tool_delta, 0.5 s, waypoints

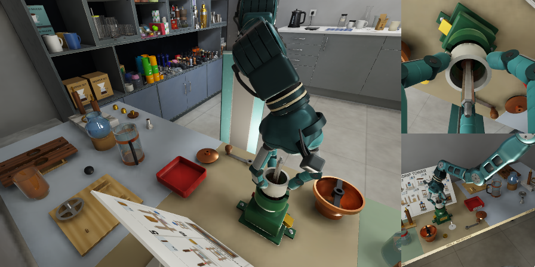R 146 291 264, 0 100 0, -82 0 57, 46, tips 0 -31 152, 27 16 152, -27 16 152. Base. Camera 447, -2 56 83, 100 3 0

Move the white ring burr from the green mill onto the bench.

R497506389500500500486t500516494i479488491m520489491 B500500500
